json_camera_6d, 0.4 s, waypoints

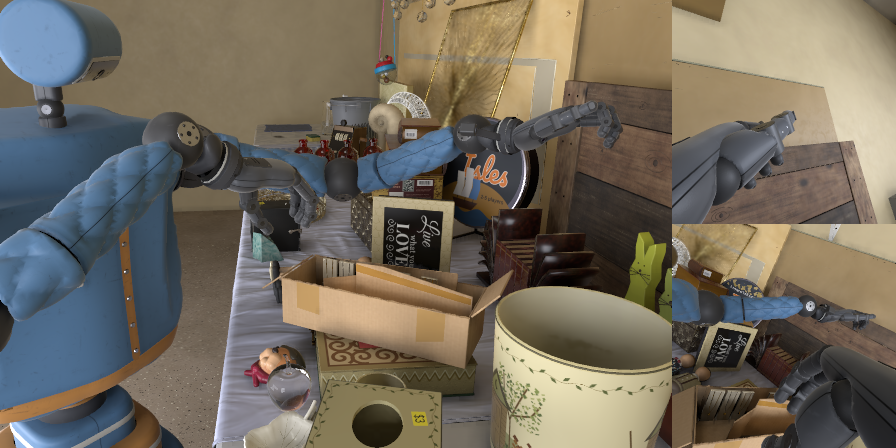R -84 -8 828, 19 76 62, 85 -44 29, 33, tips 17 22 124, 26 72 125, 6 71 125, -15 72 121. L 397 -105 835, 45 70 -56, -65 68 33, 0, tips 67 -95 79, 27 -81 105, 6 -85 111, -16 -79 106. Camera 533, 0 -95 -31
{"right": {"position": [-0.084, -0.008, 0.828], "rotation": [-0.493, -0.471, 0.732, 0.849, -0.442, 0.288], "gripper": 0.033, "thumb": [0.017, 0.022, 0.124], "index": [0.026, 0.072, 0.125], "middle": [0.006, 0.071, 0.125], "ring": [-0.015, 0.072, 0.121]}, "left": {"position": [0.397, -0.105, 0.835], "rotation": [-0.609, -0.217, -0.763, -0.652, 0.684, 0.326], "gripper": 0.000, "thumb": [0.067, -0.095, 0.079], "index": [0.027, -0.081, 0.105], "middle": [0.006, -0.085, 0.111], "ring": [-0.016, -0.079, 0.106]}}

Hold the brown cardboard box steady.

{"right": {"position": [-0.074, 0.009, 0.881], "rotation": [-0.625, -0.213, 0.751, 0.737, -0.479, 0.477], "gripper": 0.033, "thumb": [0.017, 0.022, 0.124], "index": [0.026, 0.072, 0.124], "middle": [0.006, 0.071, 0.124], "ring": [-0.015, 0.072, 0.121]}, "left": {"position": [0.287, -0.025, 0.852], "rotation": [-0.591, -0.093, -0.801, -0.776, 0.337, 0.534], "gripper": 0.000, "thumb": [0.067, -0.096, 0.079], "index": [0.028, -0.082, 0.105], "middle": [0.006, -0.085, 0.111], "ring": [-0.016, -0.079, 0.106]}}
